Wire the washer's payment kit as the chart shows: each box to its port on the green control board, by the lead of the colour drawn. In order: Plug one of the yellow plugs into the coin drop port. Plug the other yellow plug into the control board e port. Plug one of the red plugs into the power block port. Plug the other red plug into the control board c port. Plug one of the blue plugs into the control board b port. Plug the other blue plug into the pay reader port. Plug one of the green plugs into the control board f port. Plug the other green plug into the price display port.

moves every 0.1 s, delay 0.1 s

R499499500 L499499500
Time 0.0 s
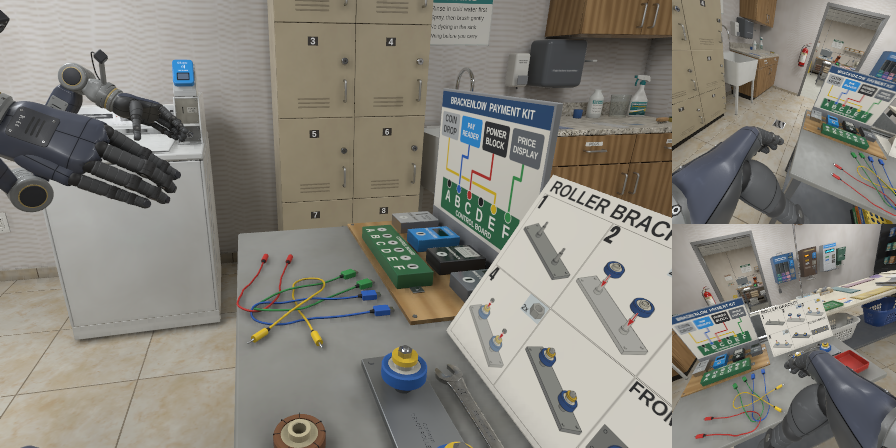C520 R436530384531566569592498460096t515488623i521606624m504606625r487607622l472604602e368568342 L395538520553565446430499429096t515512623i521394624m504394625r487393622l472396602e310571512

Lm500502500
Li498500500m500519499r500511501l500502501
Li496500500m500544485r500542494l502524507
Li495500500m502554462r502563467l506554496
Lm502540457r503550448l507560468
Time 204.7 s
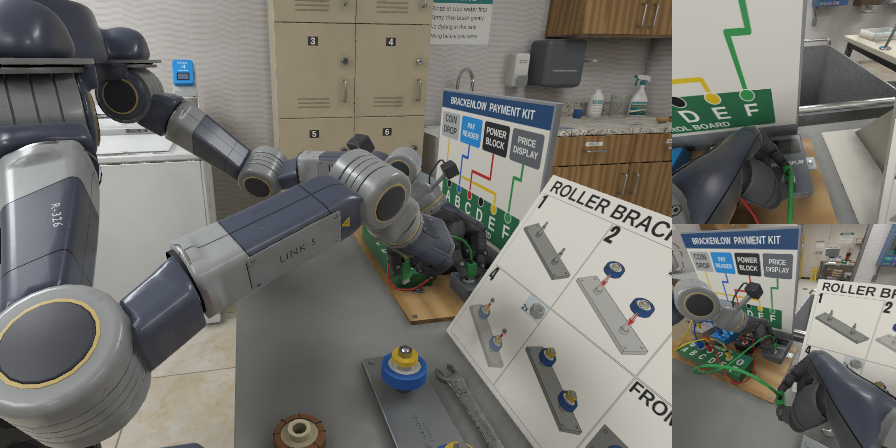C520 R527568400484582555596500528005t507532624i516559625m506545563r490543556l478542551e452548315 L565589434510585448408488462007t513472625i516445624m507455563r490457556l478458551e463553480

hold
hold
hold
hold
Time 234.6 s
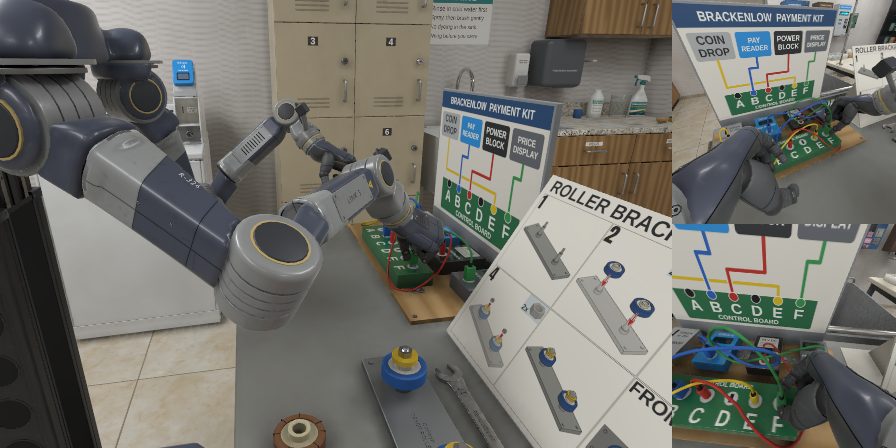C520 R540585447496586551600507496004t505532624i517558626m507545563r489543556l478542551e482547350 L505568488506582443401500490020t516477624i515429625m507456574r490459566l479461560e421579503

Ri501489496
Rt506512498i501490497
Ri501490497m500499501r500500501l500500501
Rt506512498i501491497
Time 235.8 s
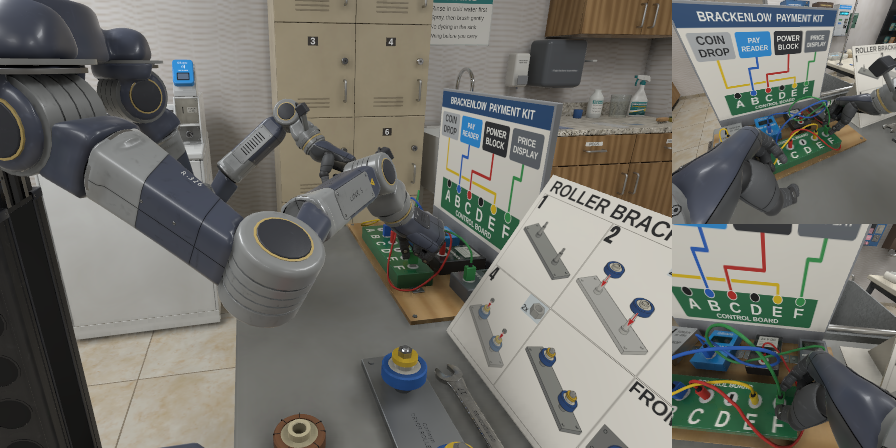C520 R540585447495586550599509495005t509531625i516559626m507544565r490543558l478541552e483546351 L505568488506582443401500490020t516477624i515429625m507456574r490459566l479461560e421579503

R500501500498501502500r500499501l500500501
R499502500499502502500
R499502500499502502500
R499502500499503501500
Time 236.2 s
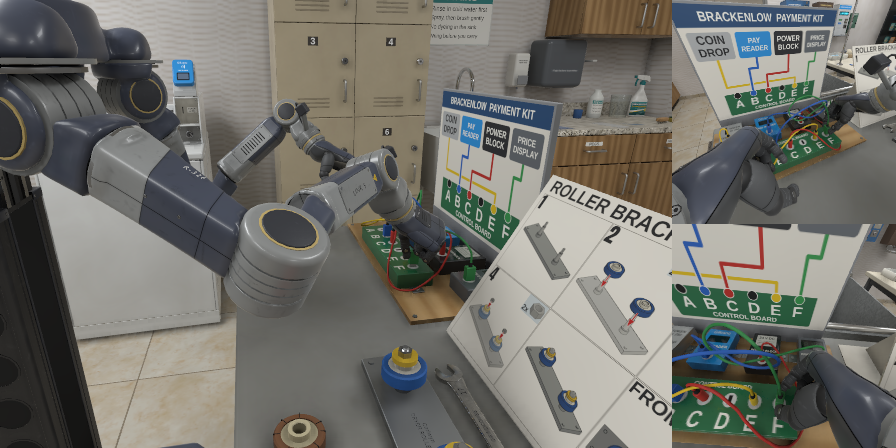C520 R540585447493587549599512493005t509531625i516559626m507544565r490542559l478541553e484544352 L505568488506582443401500490020t516477624i515429625m507456574r490459566l479461560e420579503

R498502500500504501500
R498502500500504501500
R498502500500503500500
R498502500500500500500
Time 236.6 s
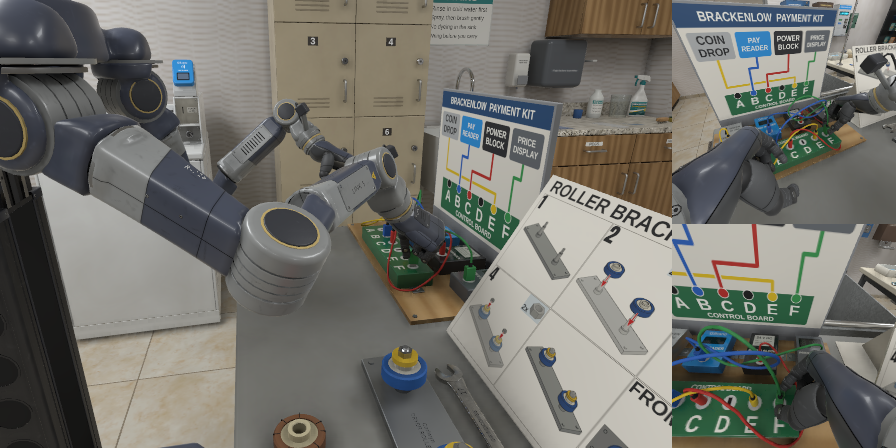C520 R540585447495587549598513488005t509531625i516559626m507544565r490542559l478541553e484545353 L505568488506582443401500490020t516477624i515429625m507456574r490459566l479461560e420579503

R499503499500498500500
R499502499500498500500
hold
Rm500500501
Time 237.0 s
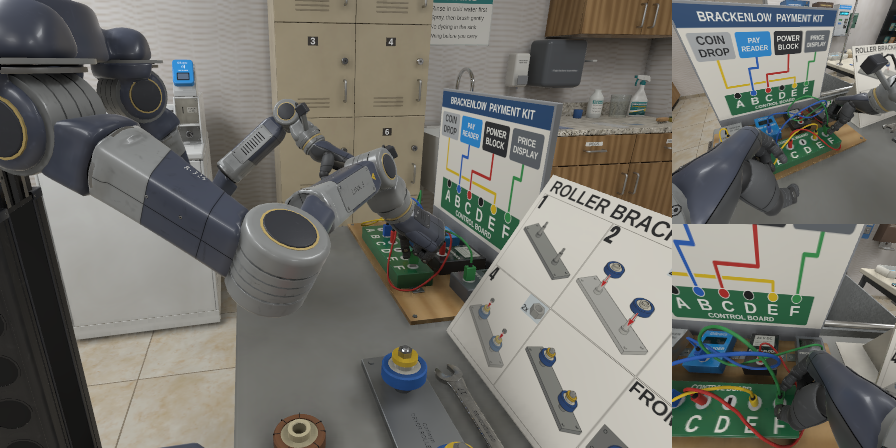C520 R540585447494587549599513489005t509531625i516559626m507544565r490542559l478541553e484545353 L505567488506582443401500490020t516477624i515429625m507456574r490459566l479461560e420579503

hold
Rt503513497i502489497
R498504500t501518494i503483494l501500500
R498505500500499501500t499522492i503479492m500500499r500501499l501500499
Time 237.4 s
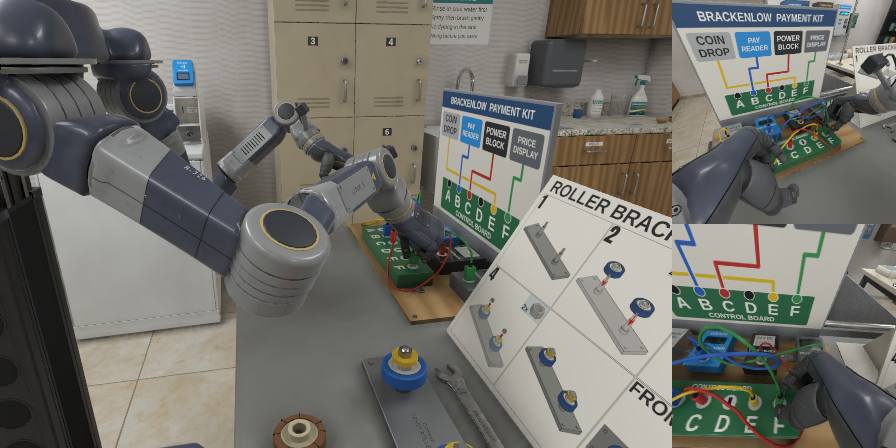C520 R540585447494587549599512489005t509531625i517559626m507544566r490542559l478541553e484545353 L505568488506582443401500490020t516477624i515429625m507456574r490459566l479461560e420579503

R499506499499498501500m500501498r500501498
R499506499l500501498
Ri504480492m500501498r500501498
hold
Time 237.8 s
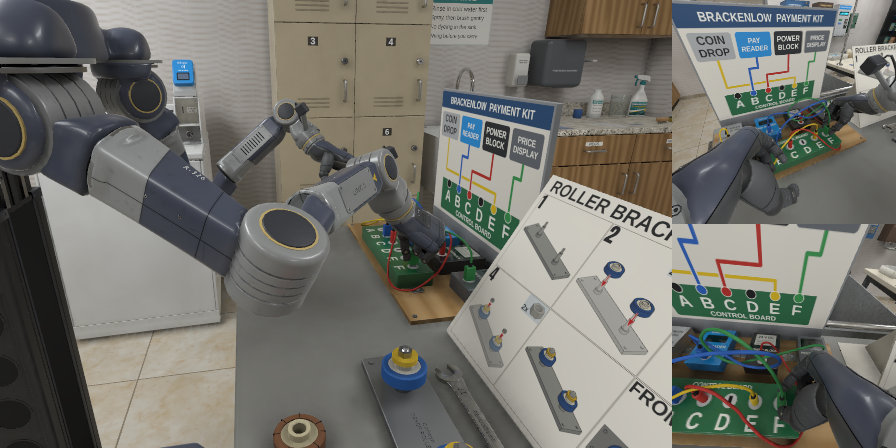C520 R540585447493587549599513491004t505532624i516558626m507545564r490543557l478542552e484545353 L505567488506582443401500490020t516477624i515429625m507456574r490459566l479461560e420579503

hold
Rt502522493i499484493
hold
R499504500500499500500
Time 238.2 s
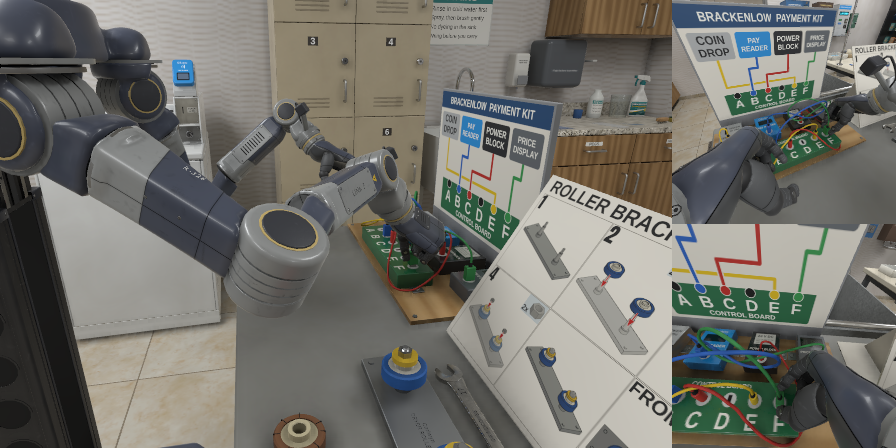C520 R540586447493587549599513491004t506532624i519557626m507545563r490543556l478542551e484545353 L505567488506582443401500490020t516477624i515429625m507456574r490459566l479461560e420579503

R499503499i501482493
R499502499
hold
Ri503481493
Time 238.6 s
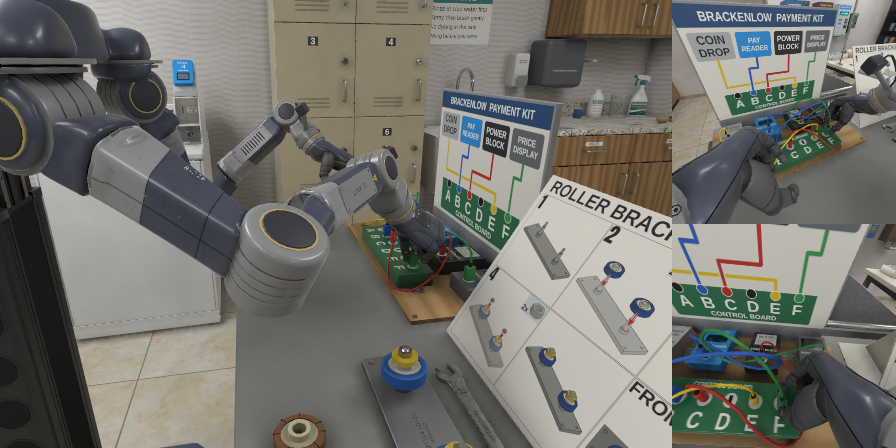C520 R540586447493587549599513491004t504532624i516557625m507545563r490543556l478542551e484545353 L505568488506582443401500490020t516477624i515429625m507456574r490459566l479461560e420579503

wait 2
Rt503514496i503487495
Rt501503499i501497499
Rt500499500i500501500
Rt500498500i499503500
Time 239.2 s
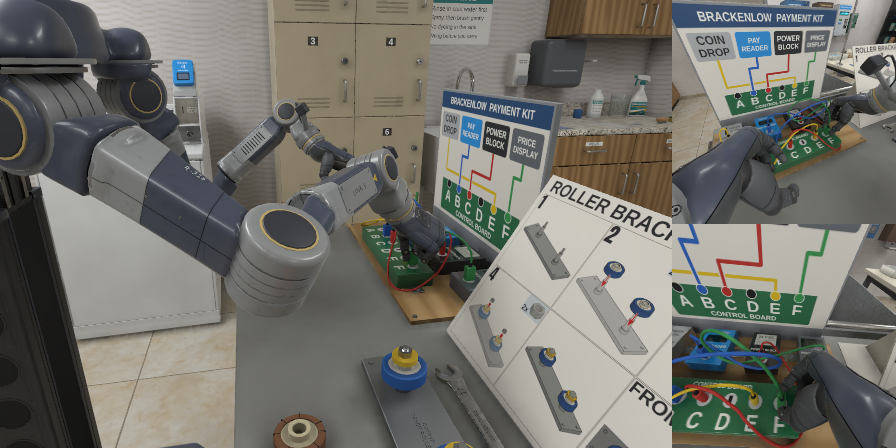C520 R540586447493587549599513491005t504531624i517557626m507545563r490543556l478542551e484545353 L505568488506582443401500490020t516477624i515429625m507456574r490459566l479461560e420579503

Rt500498500i499504500
Rt501496500i499506500m500500501r500499501l500500501
Rt506494500i499509500m500498504r500498503l501498503
Rt508497500i499506500m500497505r500499503l501497504
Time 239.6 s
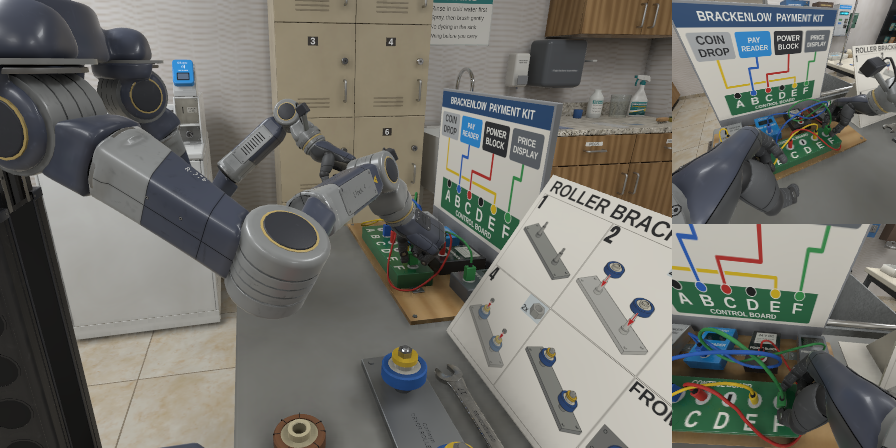C520 R540587447493587549599513491011t504528624i516562626m507545563r490543556l478542551e484545353 L505568488506582443401500490020t516477624i515429625m507456574r490459566l479461560e420579503

Rt508499500m499500505r500499506l500499504
Rt505501500m499500504r500499505l500499503
Rr500500504
R499499499501499499500m500500502r500500502l501500502
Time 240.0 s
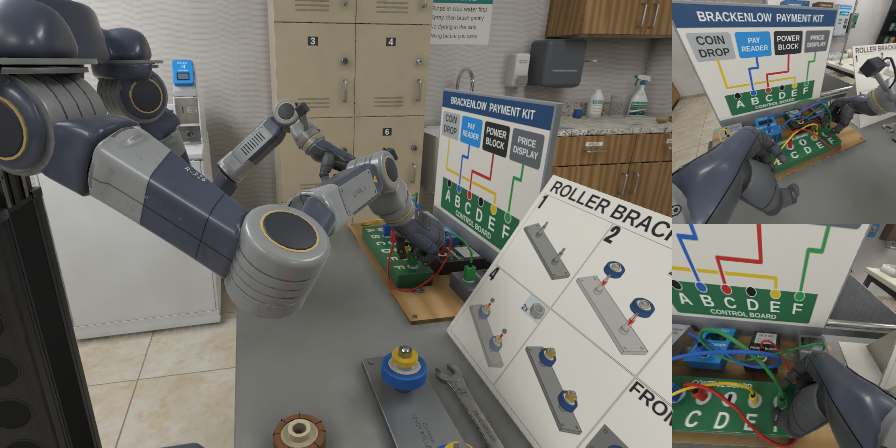C520 R540586447493587549599513491016t513525624i515568626m506544569r490541563l478540556e484545353 L505567488506582443401500490020t516477624i515429625m507456574r490459566l479461560e420579503

R499499499501497498500m500500502r500500502
R499499499502494497500m500500502l500500502
R499498499503492497500t501501500m500500502
R499499498503492497500m500500502e497500491
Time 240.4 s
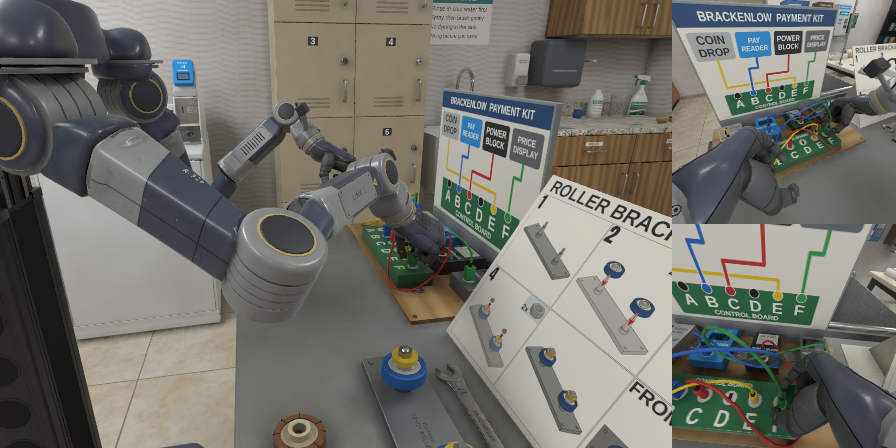C520 R540586447493586550599511496015t514525624i515568626m506543572r490541565l479539558e483546351 L505568488506582443401500490020t516477624i515429625m507456574r490459566l479461560e420579503

R499499498504492497500
R499499499504492497500m500501502l501500501
R499499498504492497500m500501501
R499499498504492497500
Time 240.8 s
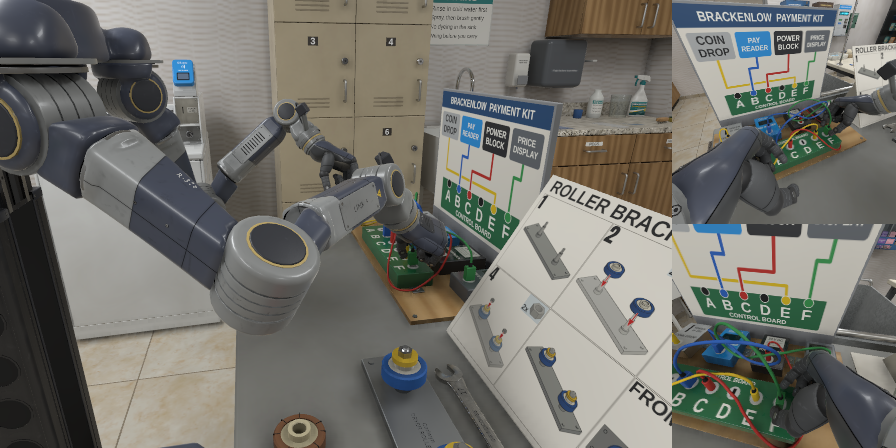C520 R540586447490584553599506509015t515526624i515568626m506543574r490541566l478539559e481547347 L505568488506582443401500490020t516477624i515429625m507456574r490459566l479461560e420579503

R499498498504494498500
R499498499502497499500
R499499500501499499500
hold
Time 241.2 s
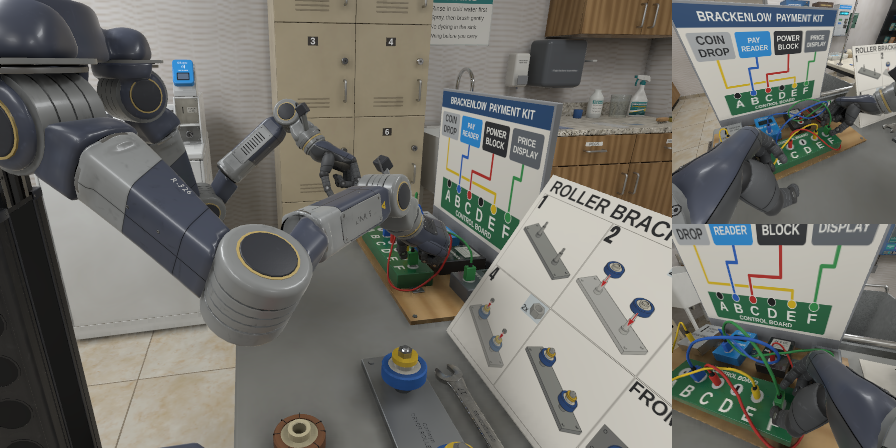C520 R540585446488582556598502518015t515526624i515568626m506543574r490541566l479539560e479548345 L505568488506582443401500490020t516477624i515429625m507456574r490459566l479461560e420579503

hold
Rt500504500i501494500
hold
Rt500504500i501493499
